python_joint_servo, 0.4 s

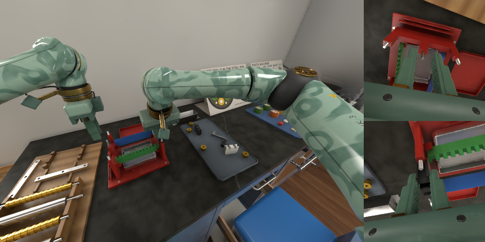R joints 114 17 -93 98 118 -98 97, 515 -13 1060, 31 8 -95, -25 97 0, 16. L joints 109 35 -81 88 150 -134 31, 518 183 1096, -4 0 -100, 97 26 -4, 22. Torso joints 294. Base. Head -12 34. Camera 170 -19 1348, 81 -18 -57, -21 -98 0
right.servo_j([1.996, 0.305, -1.627, 1.708, 2.055, -1.717, 1.687])
right.gripper.move(0.016)
left.servo_j([1.910, 0.607, -1.417, 1.543, 2.625, -2.346, 0.538])
left.gripper.move(0.022)
torso.move(0.294)
base.move(0.000, 0.000, 0.000)
head.move(-0.215, 0.600)

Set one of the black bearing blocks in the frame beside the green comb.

right.servo_j([1.975, 0.306, -1.634, 1.713, 2.028, -1.703, 1.687])
right.gripper.move(0.000)
